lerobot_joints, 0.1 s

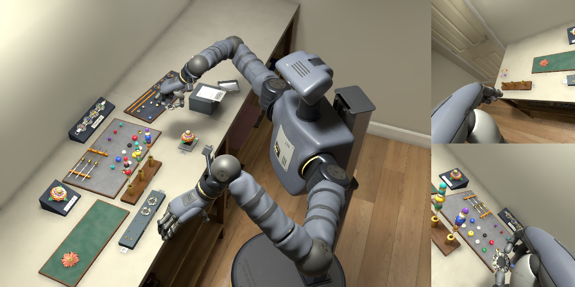R joints 96 83 -72 131 70 -93 66, 437 -362 227, 3 -2 -100, 93 -38 3, 20, tips 17 22 107, 17 70 108, 6 45 63, -10 43 56, -22 41 51. L joints 110 57 -68 98 82 -99 39, 531 300 374, 0 0 -100, -100 0 0, 96, tips 15 12 123, 21 -106 124, 4 -106 125, -13 -107 122, -28 -104 102. Torso joints 659. Base. Camera 676 1073 1420, -20 -69 -69, -96 27 1
{"right_j1.pos": 96.1, "right_j2.pos": 82.9, "right_j3.pos": -72.5, "right_j4.pos": 131.4, "right_j5.pos": 69.5, "right_j6.pos": -93.2, "right_j7.pos": 66.4, "right_grip.pos": 21, "right_thumb_x.pos": 16.7, "right_thumb_y.pos": 22.3, "right_thumb_z.pos": 106.8, "right_index_x.pos": 17.2, "right_index_y.pos": 69.8, "right_index_z.pos": 107.6, "right_middle_x.pos": 6.4, "right_middle_y.pos": 44.6, "right_middle_z.pos": 62.7, "right_ring_x.pos": -10.1, "right_ring_y.pos": 43.2, "right_ring_z.pos": 55.7, "right_little_x.pos": -21.8, "right_little_y.pos": 41.5, "right_little_z.pos": 51.3, "left_j1.pos": 109.8, "left_j2.pos": 57.0, "left_j3.pos": -68.1, "left_j4.pos": 98.0, "left_j5.pos": 81.7, "left_j6.pos": -98.6, "left_j7.pos": 38.6, "left_grip.pos": 100, "left_thumb_x.pos": 15.1, "left_thumb_y.pos": 12.0, "left_thumb_z.pos": 123.1, "left_index_x.pos": 21.1, "left_index_y.pos": -105.7, "left_index_z.pos": 124.2, "left_middle_x.pos": 4.0, "left_middle_y.pos": -106.2, "left_middle_z.pos": 125.3, "left_ring_x.pos": -12.5, "left_ring_y.pos": -106.9, "left_ring_z.pos": 121.5, "left_little_x.pos": -28.1, "left_little_y.pos": -104.4, "left_little_z.pos": 102.2, "t1.pos": 659.5, "forward.pos": 0.0, "left.pos": 0.0, "turn_left.pos": 0.0}

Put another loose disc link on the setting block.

{"right_j1.pos": 98.9, "right_j2.pos": 72.6, "right_j3.pos": -76.2, "right_j4.pos": 131.9, "right_j5.pos": 68.1, "right_j6.pos": -98.3, "right_j7.pos": 76.7, "right_grip.pos": 5, "right_thumb_x.pos": 16.5, "right_thumb_y.pos": 25.5, "right_thumb_z.pos": 105.3, "right_index_x.pos": 17.9, "right_index_y.pos": 64.4, "right_index_z.pos": 105.6, "right_middle_x.pos": 6.4, "right_middle_y.pos": 44.6, "right_middle_z.pos": 62.6, "right_ring_x.pos": -10.4, "right_ring_y.pos": 42.7, "right_ring_z.pos": 55.8, "right_little_x.pos": -21.1, "right_little_y.pos": 40.6, "right_little_z.pos": 52.1, "left_j1.pos": 109.7, "left_j2.pos": 57.1, "left_j3.pos": -68.1, "left_j4.pos": 98.1, "left_j5.pos": 81.8, "left_j6.pos": -98.5, "left_j7.pos": 38.7, "left_grip.pos": 100, "left_thumb_x.pos": 15.1, "left_thumb_y.pos": 12.0, "left_thumb_z.pos": 123.1, "left_index_x.pos": 21.1, "left_index_y.pos": -105.7, "left_index_z.pos": 124.2, "left_middle_x.pos": 4.0, "left_middle_y.pos": -106.2, "left_middle_z.pos": 125.3, "left_ring_x.pos": -12.5, "left_ring_y.pos": -106.9, "left_ring_z.pos": 121.5, "left_little_x.pos": -28.1, "left_little_y.pos": -104.4, "left_little_z.pos": 102.2, "t1.pos": 660.4, "forward.pos": -0.3, "left.pos": 0.0, "turn_left.pos": 0.0}
